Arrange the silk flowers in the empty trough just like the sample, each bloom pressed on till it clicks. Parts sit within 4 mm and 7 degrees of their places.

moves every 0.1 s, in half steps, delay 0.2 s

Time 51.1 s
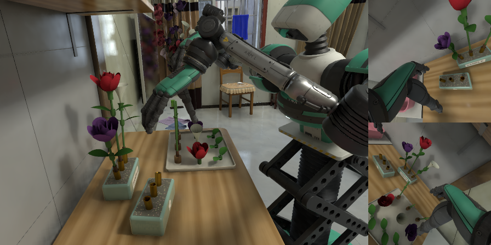C520 R507527489501600500406501467096t515488623i521606624m504606625r487607622l472604602e552524565 L492546387500600501594500533096t515512623i521394624m504394625r487393622l472396602e576533346

hold
R502492500 L502492500e498504506
R504476502500500502500e496488496 L504474502e495506516
R504458502e492478494 L504454502500500502500e495498526
R504448502e488472489 L504446502e494488532
R502444500e485468485 L502446500e496484534
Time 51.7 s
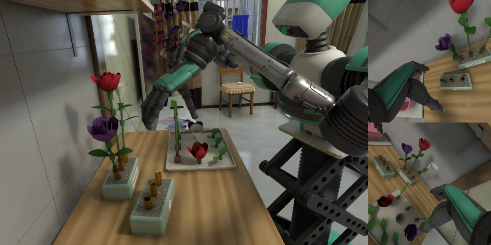C520 R507522489500600500406500467096t515488623i521606624m504606625r487607622l472604602e551522564 L492540387499600501594500533096t515512623i521394624m504394625r487393622l472396602e575534349

R500452498e487472485 L500454500e496482534
R496464498e492474490 L496468500e501484532
R496482498500500498500e498482494 L496486500500500498500e503494528
R496496498e496498496 Le499508520
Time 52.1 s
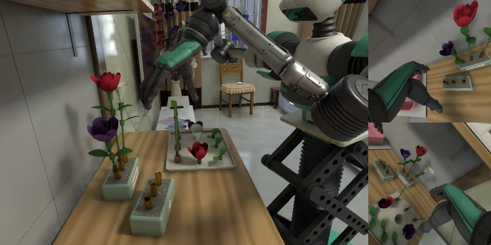C520 R507512489500600500406500467096t515488623i521606624m504606625r487607622l472604602e549517562 L492531387499600501594501533096t515512623i521394624m504394625r487393622l472396602e574531354

L500504500
hold
R500496500
L500496500
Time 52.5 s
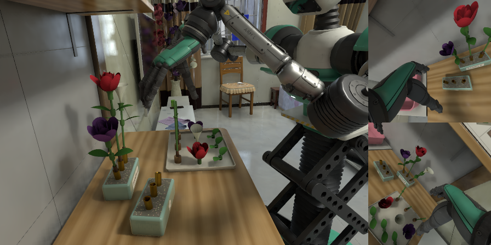C520 R506512489501600500406501467096t515488623i521606624m504606625r487607622l472604602e548516561 L492531387500600501594500533096t515512623i521394624m504394625r487393622l472396602e574531358

B499499497
B496497488
B492494474
B487491459
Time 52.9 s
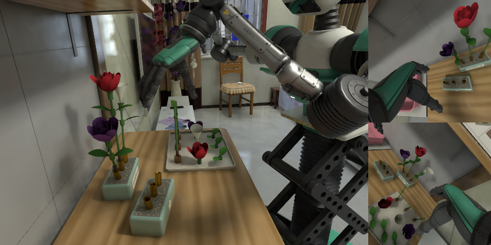C520 R507511489501600500406501467096t515488623i521606624m504606625r487607622l472604602e549516561 L491530387500600501594500533096t515512623i521394624m504394625r487393622l472396602e574531358

B483489446
B479487436
B477485429
B476484425
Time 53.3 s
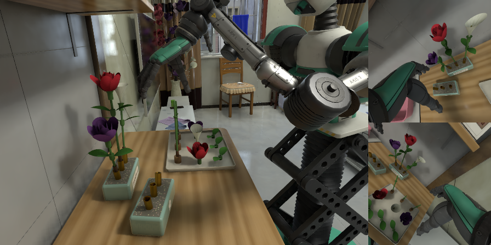C520 R518511514501600500402501482096t515488623i521606624m504606625r487607622l472604602e571516578 L488530416500600501598500518096t515512623i521394624m504394625r487393622l472396602e565531374

B476485424
B477486427
B479486433
B482488443
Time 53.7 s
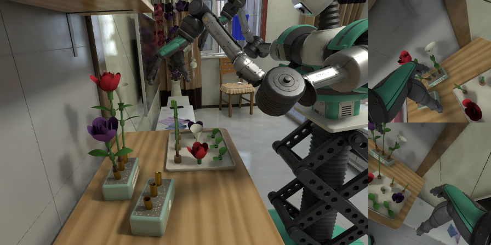C520 R541511545501600500400501504096t515488623i521606624m504606625r487607622l472604602e607516596 L490530456500600501600500496096t515512623i521394624m504394625r488393622l472396602e556531398

B485490454
B490493468
B495496483
hold
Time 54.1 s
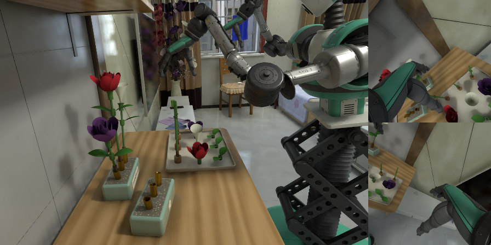C520 R559511561500600499401501517096t515488623i521606624m504606625r487607622l472604602e627516603 L496530479500600501599500483096t515512623i521394624m504394625r488393622l472396602e553531412

hold
hold
hold
hold
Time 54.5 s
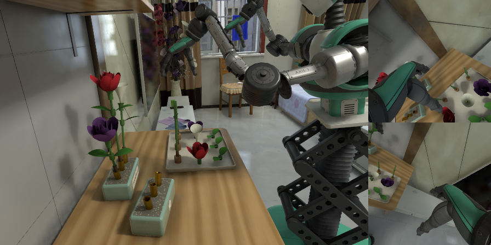C520 R560511562501600500402501519096t515488623i521606624m504606625r487607622l472604602e632516604 L496530481501600501598500482096t515512623i521394624m504394625r487393622l472396602e553531415

E503499
E521496
E551491
E585486
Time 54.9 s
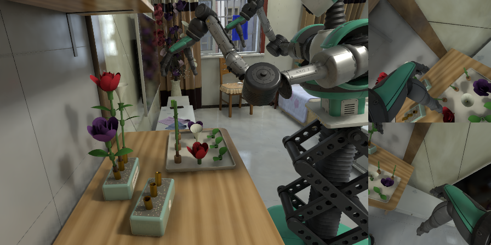C520 R561511562501600500402501519096t515488623i521606624m504606625r487607622l472604602e632516604 L496530482500600501598500481096t515512623i521394624m504394625r487393622l472396602e553531415

E609482
E614481
E599483
E567489
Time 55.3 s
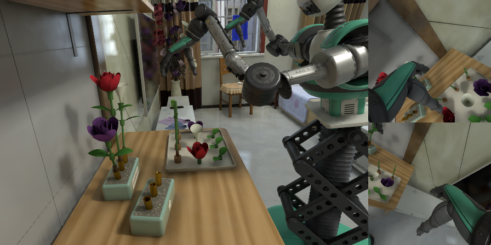C520 R560511562501600500402501519096t515488623i521606624m504606625r487607622l472604602e632516604 L496530482500600501598500481096t515512623i521394624m504394625r487393622l472396602e553531415

hold
hold
hold
hold
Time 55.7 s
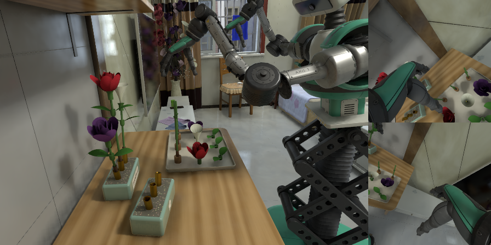C520 R560511562501600500402501519096t515488623i521606624m504606625r487607622l472604602e632516604 L496530482500600501598500481096t515512623i521394624m504394625r487393622l472396602e553531415

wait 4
Li501500500r500516501l500505503
Li502500500m501500500r500544493l502529507
Li502500500m502500500r502562465l506558492
Lr503548448l507559463
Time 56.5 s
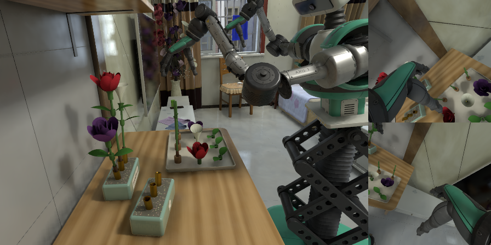C520 R560511562501600500402501519096t515488623i521606624m504606625r487607622l472604602e632516604 L496530482500600501598500481096t515512623i521394624m504394625r488397622l472397603e553531415

Lr502520457l504533454
Lr501504481l501507466
Lr500500496l500500489
L500502500t500499500i501505501m500502500r500500495l501499495
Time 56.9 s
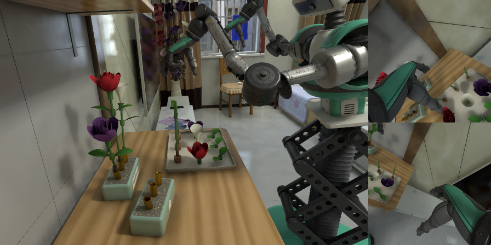C520 R560511562501600500402501519096t515488623i521606624m504606625r487607622l472604602e632516604 L496530482500600501598500482096t515512623i523394624m506394625r490459572l478462568e553531415

L510518500t500493501i501510501m500507500
L522540499t500489501i500514501m500512500r500500497l500499498
L536566502498504502500t500486501i500512500m500512500
L546584501493508503500t500487500i500511500m500512500
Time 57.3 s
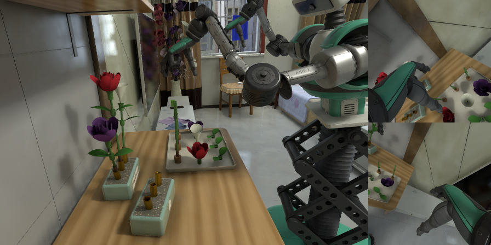C520 R560511562501600500402501519096t515488623i521606624m504606625r487607622l472604602e632516604 L497532482500600501598500481096t515510623i524400625m506396625r490460567l479461560e553532415

L557594501491512505500t500488500i500511500m500512500
L559596501489514506500t500487500i500512500m500512500
L561594501489514506500t500487500i500512500m500512500
L561594499489514506500t500489500i500512500m500512500
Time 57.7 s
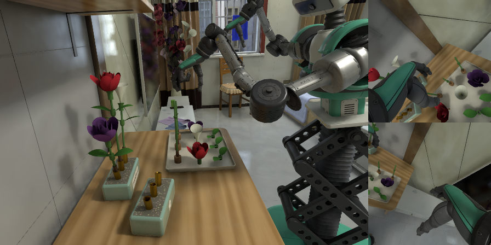C520 R560511562501600500402501519096t515488623i521606624m504606625r487607622l472604602e632516604 L506548482498600498597502477065t515494624i524416626m506412625r490460566l478461560e558543409

L561594499489516506500t500490500i500506500m500512500e532534463
L559594499487516506500t500492500i500505500m500505500
L557596499487514506500t500497500m500505500
L553598498489514504500i500501500m500501500
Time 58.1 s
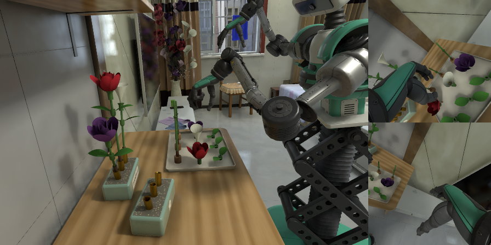C520 R560511562501600500402501519096t515488623i521606624m504606625r487607622l472604602e632516604 L519568482492599490594504466036t515480624i524430626m506427625r490460566l478461560e565552401

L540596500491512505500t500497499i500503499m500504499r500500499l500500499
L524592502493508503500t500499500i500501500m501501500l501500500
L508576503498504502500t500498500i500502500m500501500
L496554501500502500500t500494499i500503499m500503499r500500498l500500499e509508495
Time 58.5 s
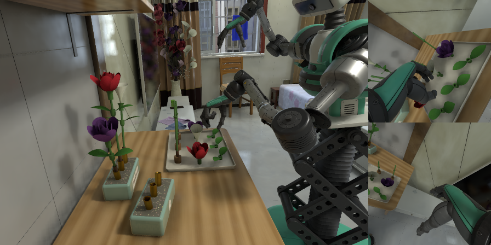C520 R560511562501600500402501519096t515488623i521606624m504606625r487607622l472604602e632516604 L529588481486598483590505456029t515476624i524432625m506432625r490460566l478461560e572559396

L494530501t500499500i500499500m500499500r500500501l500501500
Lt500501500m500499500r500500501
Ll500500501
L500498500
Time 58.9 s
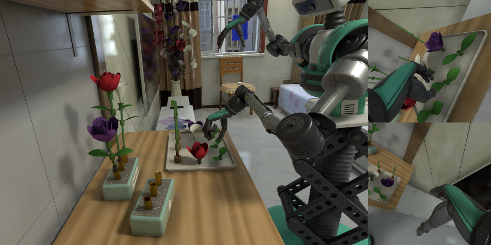C520 R560511562501600500402501519096t515488623i521606624m504606625r487607622l472604602e632516604 L530600482485597482589505454022t515471624i524435625m506434625r490460565l479461559e575562395

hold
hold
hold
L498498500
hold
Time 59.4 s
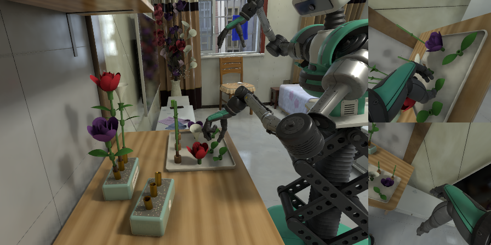C520 R560511562501600500402501519096t515488623i521606624m504606625r487607622l472604602e632516604 L530600482485597482589505454027t515474624i524432625m506432625r490460566l478461560e575562395

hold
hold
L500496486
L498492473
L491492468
